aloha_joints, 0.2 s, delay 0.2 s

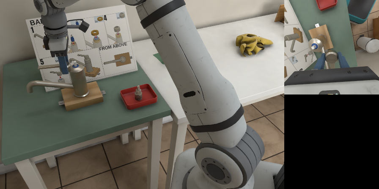R joints 27 33 85 0 63 -51, 588 -271 203, 0 0 -100, -40 92 0, 39. Torso joints 495. Base. Camera 162 355 687, 18 -74 -65, -97 -24 0
[0.476, 0.569, 1.478, 0.006, 1.094, -0.890, 0.36, 0.495, 0.000, 0.000, 0.000]

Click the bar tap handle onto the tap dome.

[0.559, 0.638, 1.348, -0.003, 1.149, -1.181, 0.25, 0.495, 0.000, 0.000, 0.000]
